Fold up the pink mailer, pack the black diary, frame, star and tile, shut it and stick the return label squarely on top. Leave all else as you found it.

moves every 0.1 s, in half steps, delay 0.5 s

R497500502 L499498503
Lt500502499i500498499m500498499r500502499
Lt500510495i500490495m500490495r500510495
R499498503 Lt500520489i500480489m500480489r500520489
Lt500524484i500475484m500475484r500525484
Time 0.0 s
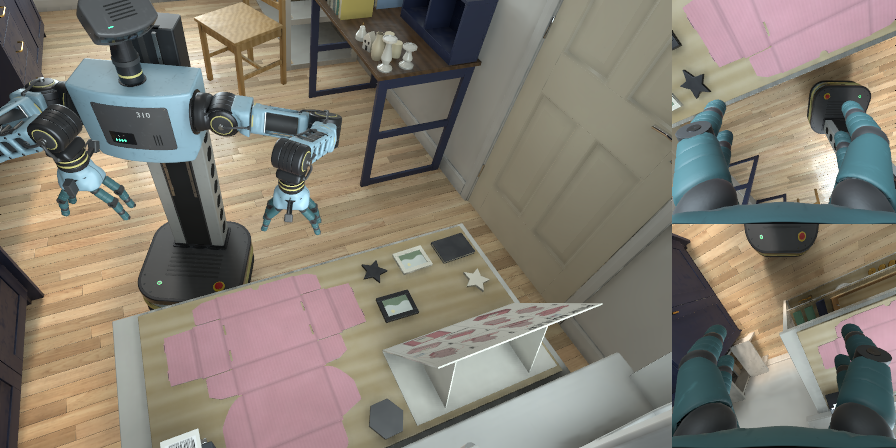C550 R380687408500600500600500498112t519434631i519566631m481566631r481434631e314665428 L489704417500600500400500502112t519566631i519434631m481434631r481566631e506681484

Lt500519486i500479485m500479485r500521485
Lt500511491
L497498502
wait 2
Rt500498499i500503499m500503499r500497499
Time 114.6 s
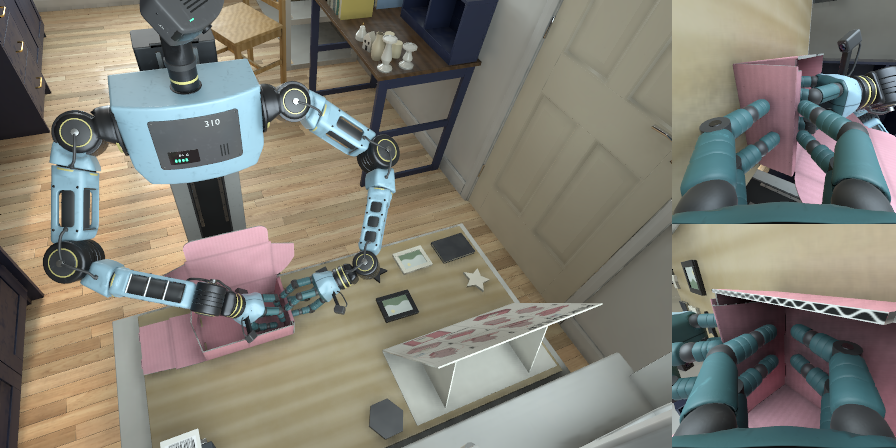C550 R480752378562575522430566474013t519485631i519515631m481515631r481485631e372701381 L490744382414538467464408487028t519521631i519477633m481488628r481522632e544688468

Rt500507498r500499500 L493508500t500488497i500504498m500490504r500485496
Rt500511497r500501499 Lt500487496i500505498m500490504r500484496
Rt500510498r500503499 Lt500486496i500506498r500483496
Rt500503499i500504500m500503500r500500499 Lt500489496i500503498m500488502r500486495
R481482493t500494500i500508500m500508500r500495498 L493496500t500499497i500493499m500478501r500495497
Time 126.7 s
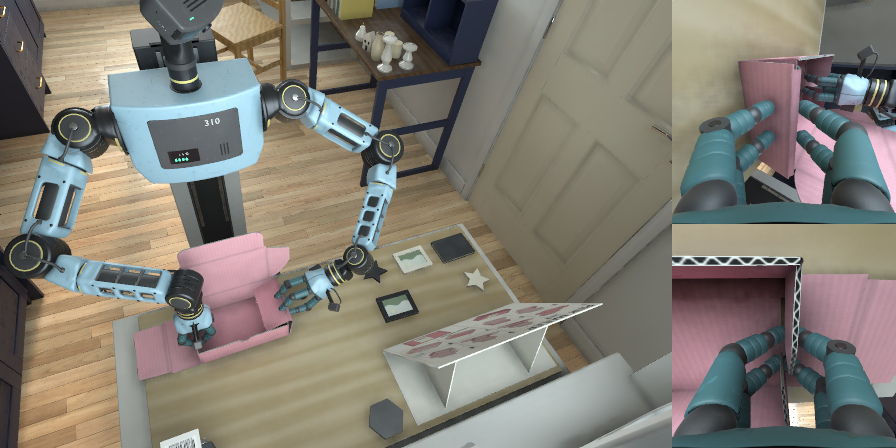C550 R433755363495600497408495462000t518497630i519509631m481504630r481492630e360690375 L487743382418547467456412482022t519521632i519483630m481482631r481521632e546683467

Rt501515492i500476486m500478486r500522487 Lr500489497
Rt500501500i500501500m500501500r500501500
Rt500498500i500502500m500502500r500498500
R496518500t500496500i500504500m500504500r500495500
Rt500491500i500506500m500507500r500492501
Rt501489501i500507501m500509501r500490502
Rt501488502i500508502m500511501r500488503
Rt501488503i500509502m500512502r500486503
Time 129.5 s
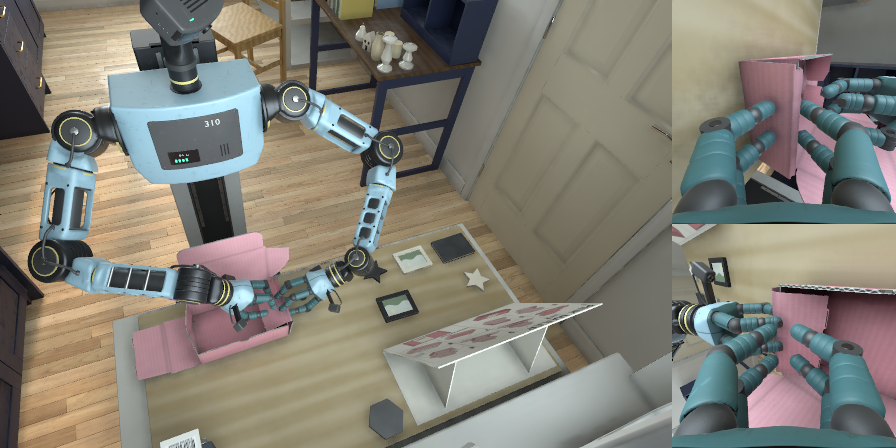C550 R475734376561575525431566472013t519485631i519514631m481514631r481486631e367698379 L487744382417545466458411483022t519521632i519483630m481483630r481521632e545684468

R512544507 L501500502497500507500t500490497i500508498m500508498r500486495
R518532510 L501488502494500516500t500490497i500509498m500509498r500486495
R521518510 L500482500493500519500i500511496m500511496r500488495
R522512512 Lt500494498i500510497m500510497r500490497
R521506510r500499500 L498488501495500508500t500497499i500508498m500508498r500493498
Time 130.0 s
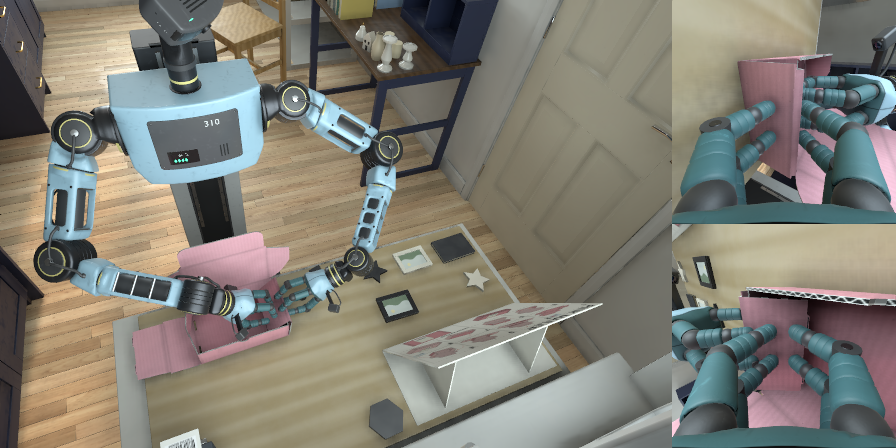C550 R475744376562574525431567472011t519485631i519512630m481512630r481486631e367701382 L487744382417545466458411484022t519521632i519484630m481483630r481521632e545684468

R517502508 Lt500498500
R513500506r500496501 L496498500t500501501i500500501m500500501r500500501
R509500506t499496502r500494502 Lt500505502i500493503m500492503r500508503
Rt499494503 Li500492503m500491503r500510503
Rt499493503r500491503 Li500491503m500490503r500508502
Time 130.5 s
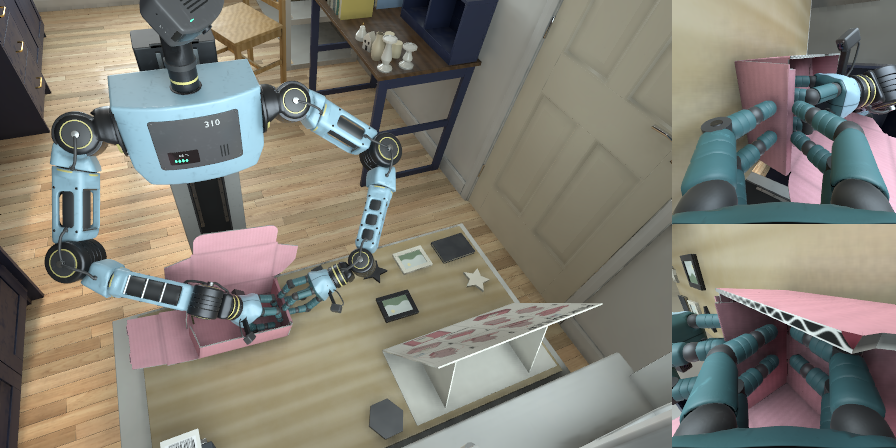C550 R479752377562575525431567472011t519487630i519514631m481514631r481488630e371703383 L487742382414538465465407486012t519514630i519486629m481487629r481514629e545686469

Rt500492503 Lt500504501i500491503m500491502r500504501
Rt500491503r500490503 Li500491503m500498500r500504501
Rt500491503r500490503 Li500492503m500501500r500504501
Rt500491503r500490503 Lt500504501i500492503m500503499r500505501
Rt500490503r500490503
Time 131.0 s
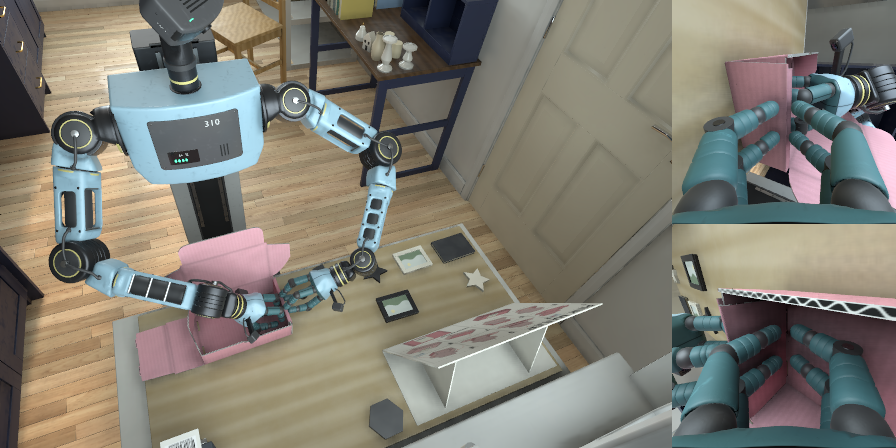C550 R481752378562574525431567472008t518490629i519514631m481514631r481490629e373704383 L488741382414537465466407487012t519515631i519487629m481486630r481515631e545686469

Rr500490503 Li500493502m500504499
Rt500490502r500490503 Lr500504501
Rr500490503 Lr500504501
Rr500490503 Lt500502500i500497501m500505499
Li500499501
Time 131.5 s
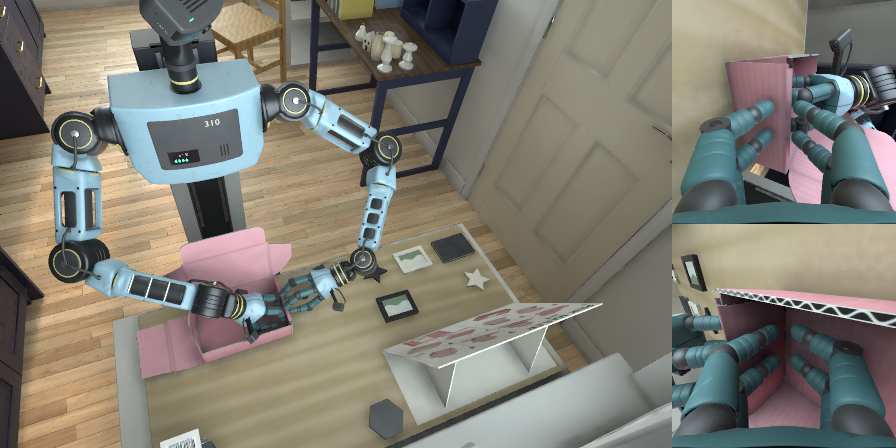C550 R481752378562574525431567472010t518488631i519514631m481514631r481488630e373704384 L488742382414537464466407487019t519517631i519482631m481479632r481517631e545686469

Li500500501m500506499
Rt501492502 Li500501500
L486500497i500502500m500507499
L485508498t500500501i500503500
L485514498r500502501
L485520498500500500500i500503500m500507499
Rt500492502r500490502 L483522496502500499500i500502500
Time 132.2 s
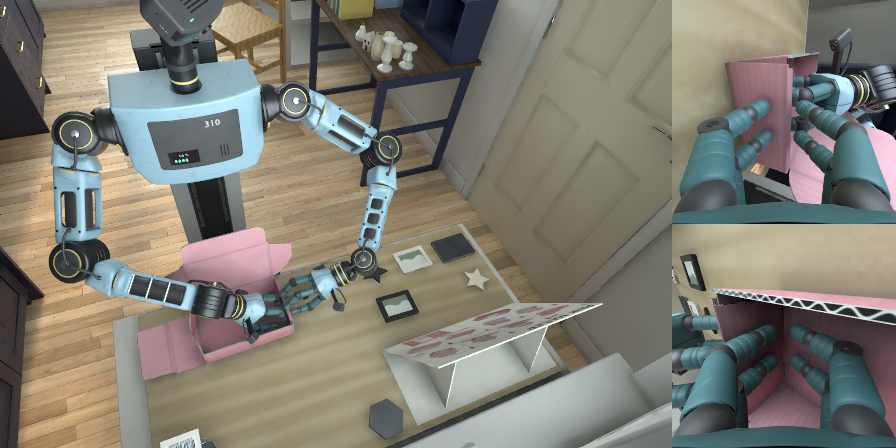C550 R481752378562574525431567472013t518485631i519514631m481514631r481486631e373704384 L489742383414537465466407486026t519519631i519478632m481480631r481519631e545686469

R505498504 L483520496t500499500m500502500r500500501
R502496503 L482520497502502496500m500500501r500498500
Rr500490502 Lt500496499i500499500m500497501r500496500
R502494503 Lt500494498m500495502r500494499
R498492501 Lt500492498m500493502r500492499
R492490498t500494501 Lt500491498m500492503r500491499
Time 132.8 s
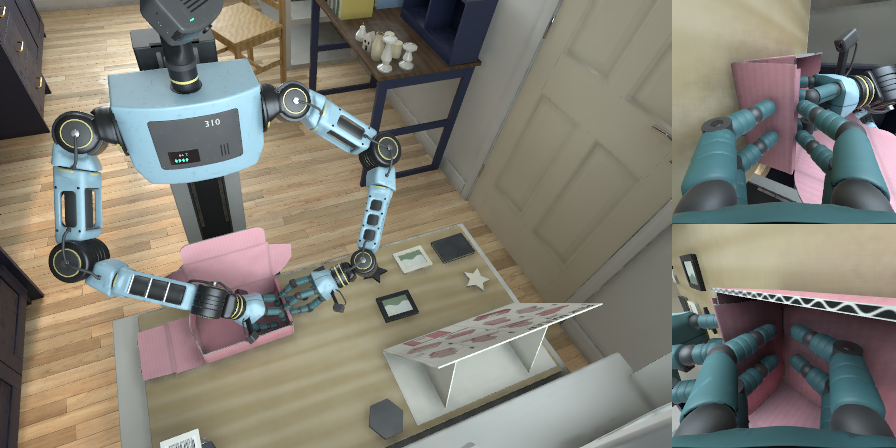C550 R480752378562574525431567472012t519485631i519514631m481514631r481486631e373704384 L489743383414537464465407487021t519520632i519483631m481486630r481521632e544687469

R480484494 Lt500490498i500499500m500492503r500490498
R470482490t500497500r500493501 Lt500489498m500493502r500489498
R475486490t499500500r500496501 Lt500488497r500487497
R484494494t500505499r500503499 L493512500t500487497r500486497
Rt500506499r500507498 Lt500486497r500485497
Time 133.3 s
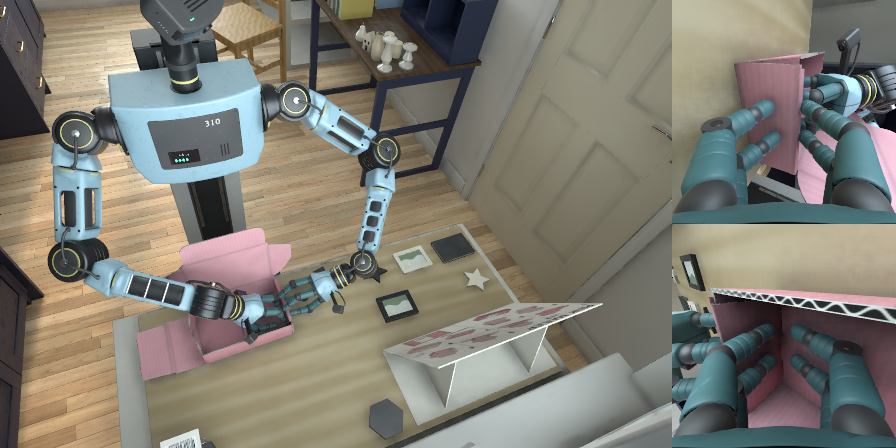C550 R480753378562574525431567472014t519483632i519514631m481514631r481484632e372704384 L489745382414537465465407487025t519523632i519483631m481488629r481524632e544687468

Rr500508498 Lt500485496m500501500r500484496
Rt500503499 Lt500484496m500503500r500483496
R499498498 Lt500484495m500503499r500482495
Lt500483495m500504499r500482494
Li500501501r500481494
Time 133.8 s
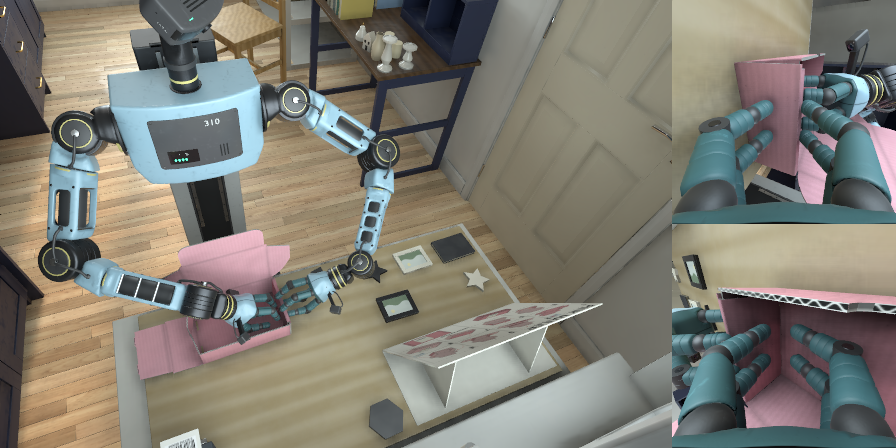C550 R475750376562574525431567472018t518480632i519514631m481514631r481477633e368703383 L487745382414538465464407487026t519524632i519481631m481479632r481524632e544687468

R501498497 Lt500483495m500504499
Lt500483494m500505498r500480493
Lt500482494
R499500498 Li500502500r500479492
Li500503500m500504499
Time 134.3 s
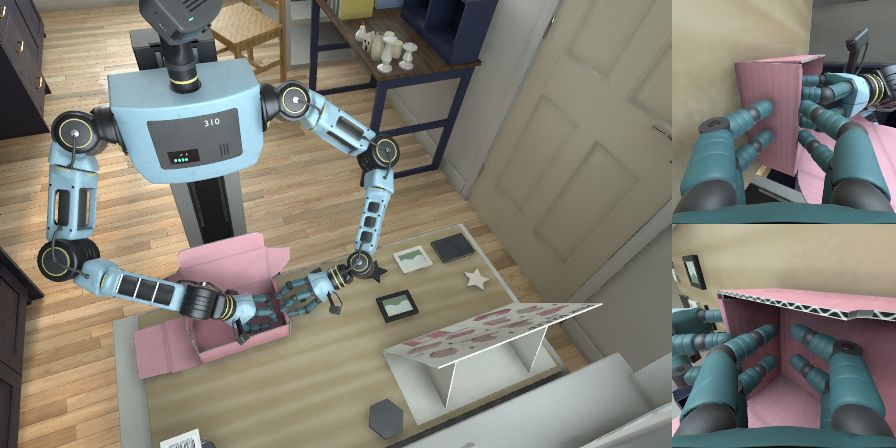C550 R475750376562575525431567472012t519485631i519514631m481514631r481485631e368703383 L487745382414538465464407487024t519521632i519481631m481479632r481522632e544687468

Lt500481493r500479492
Lr500478492
R487486494t500491500i500509500m500509500r500492500e487502501 L497502502t500494495i500490500m500490500r500490494
R464462485 L496482500t500496495i500488499m500488500r500492494
R435432473501500497500t500493500 L495472508506500491500t500498496i500487499m500486500r500495495
R408404464503500493500 L499474517511500476500t500502499i500490499m500489500r500499497
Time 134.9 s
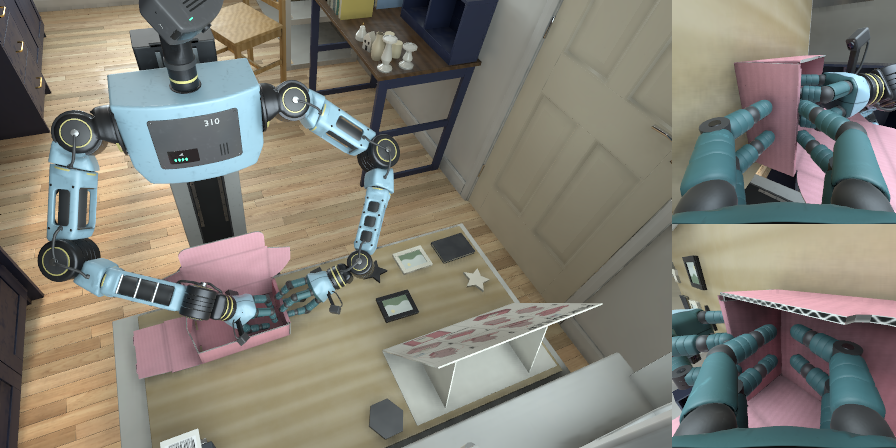C550 R475750376562575525431567472012t519485631i519514631m481514631r481485631e368702383 L487744382414538465464408487024t519520632i519480632m481482630r481521632e544687468

R385396457504498491500 L503480527521500451500t500510503i500497500m500496500r500509502
R365410451505498490500 L506482525530502424500t500512503i500501500m500500501r500513504
R348440447505498490500 L509478514537502405500t500510503i500503500r500513504
R337472445507498488500 L512476504539500397500m500502500
R333496445506498487500 L515478498531496411500
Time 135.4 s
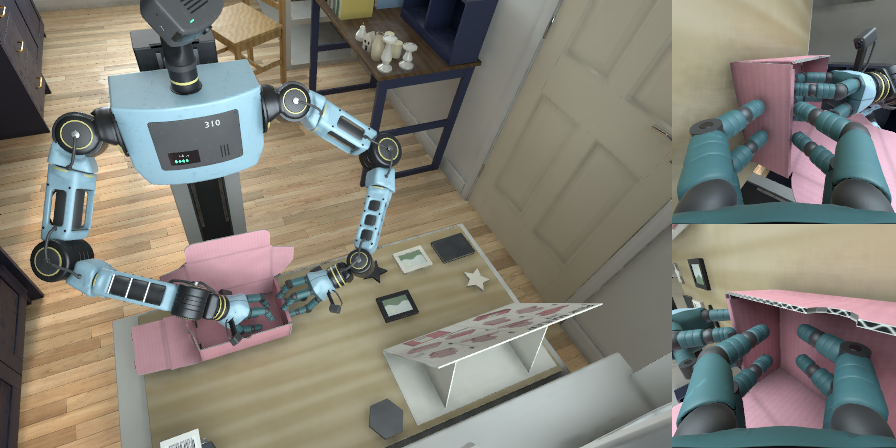C550 R472746374562575525431567472026t519478631i519521631m481521631r481479631e363701382 L487743382415539465464408486028t519517628i519473631m481474631r481516628e545686468

R331510446506498487500 L513484494518496443500e490472435
R331520446505500490500
R334530447505500490500 L503498501502500492500
R345550449505500490500
R363578457504498491500
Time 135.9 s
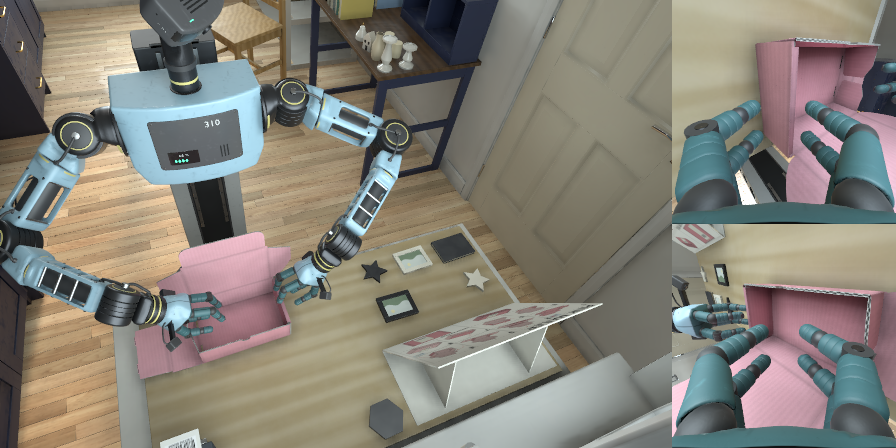C550 R442728362567569527436572474030t519477631i519523631m481523631r481477631e338691385 L488739387447583481423444469044t519529631i519469631m481469631r481528631e549672463

R400590469503498493500
R445586485
R479564497
hold
hold
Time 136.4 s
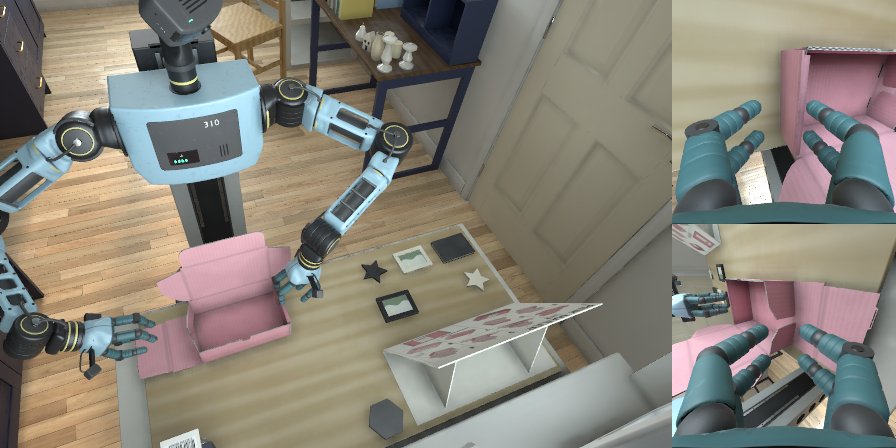C550 R407733350573562529443579477030t519477631i519523631m481523631r481477631e323682394 L490737386470594487413467464044t519530631i519470631m481470631r481529631e548668455

hold
hold
R501500502
hold
hold
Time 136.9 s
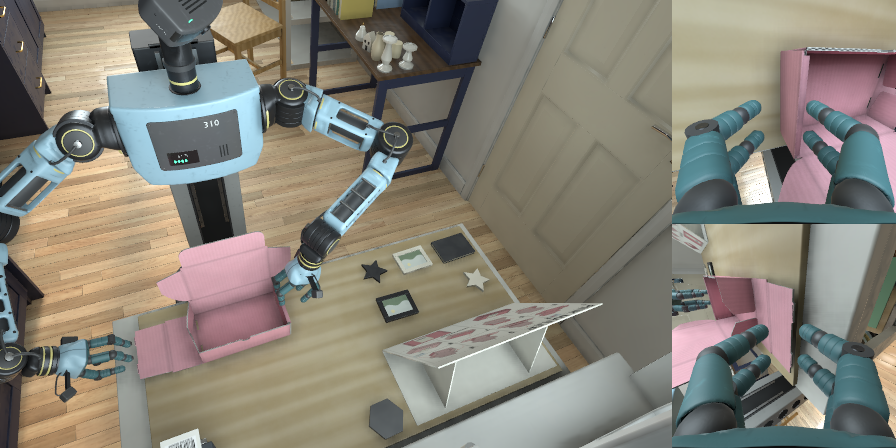C550 R394748345575558531446581478030t519477631i519523631m481523631r481477631e326687394 L490738386470594488412467464044t519530631i519470631m481470631r481529631e548668455

L502498503
R500500504 L503498505
hold
L502500503
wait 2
R502498503 L502512503
R504498507500502500500 L505524504
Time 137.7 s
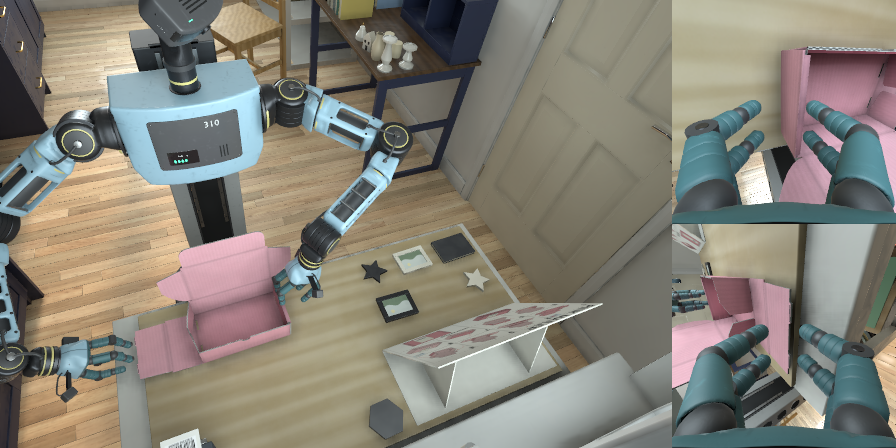C550 R394749346575559531446581477030t519477631i519523631m481523631r481477631e326687394 L490737386470594488412467465044t519530631i519470631m481470631r481529631e548668455

R505498508 L505530504
R504500507 L505526504
R503500505 L505512504
L508506505
L510504505
R503498501 L513504509t500497500i500504500m500504500r500496500
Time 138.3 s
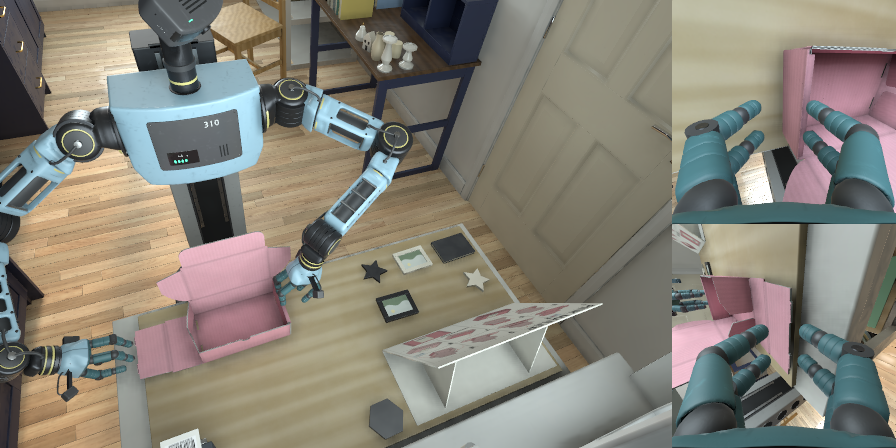C550 R394749346575559531446581477030t519477631i519523631m481523631r481477631e326687395 L491739386469594488413467465044t519530631i519470631m481470631r481529631e548669456

L513504509t500493499i500509499m500509499r500490499
R505498504 L512506507t500489498i500514497m500514497r500485497
R524498511 L509506506t500491499i500510498m500510498r500487498
R545498519 Lt500496499i500503499m500503499r500493499
R561498525 Lt500501500i500496501m500496501r500499500
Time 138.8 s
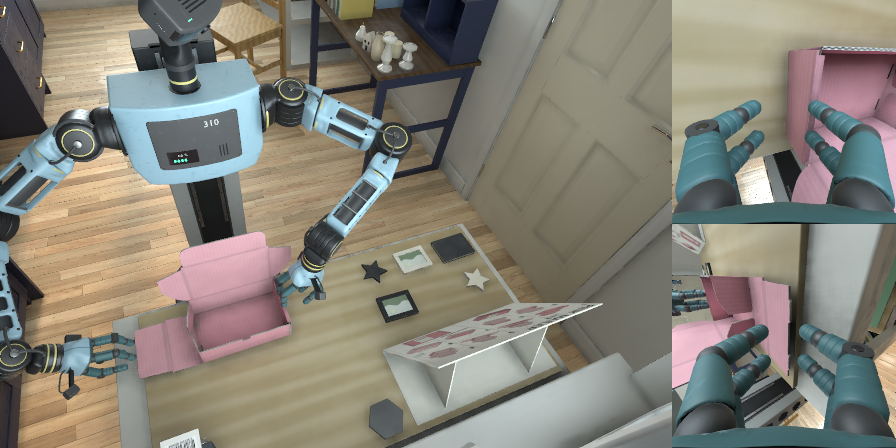C550 R395749347575559530445581478030t519477631i519523631m481523631r481477631e325687395 L492741387469594487413466465046t519532631i519470631m481470631r481532631e548669457

R564498526 L502506503t500503500i500494501m500494501r500501500
R546498520 L497506502t500503501i500493502m500493502r500501501
L492504498r500501501
L489504498t500501501i500496501m500496501
L487506499i500497500m500497500
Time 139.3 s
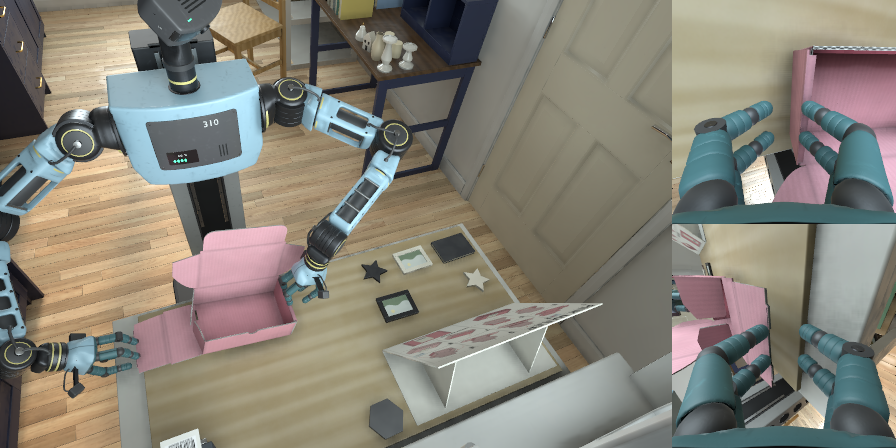C550 R398749348575559530445581478030t519477631i519523631m481523631r481477631e326688395 L494741388469594487413466465028t519525630i519481629m481482629r481525630e549669458

L489508498r500499500
L490512499t500499500
L496512500m500499500
hold
L499512503
